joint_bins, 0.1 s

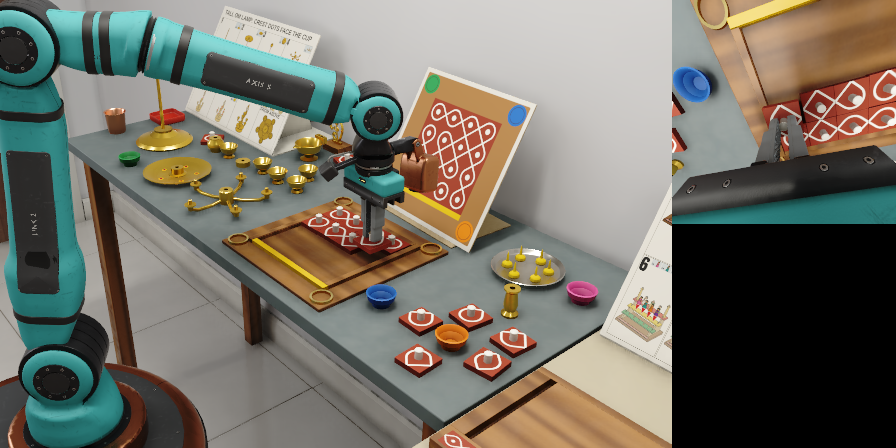R joints 26 -1 109 0 72 -32, 575 -250 61, 0 0 -100, -10 99 0, 11. Camera -82 -1249 703, 45 77 -46, 86 -51 0

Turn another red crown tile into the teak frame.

128 128 128 128 127 128 0
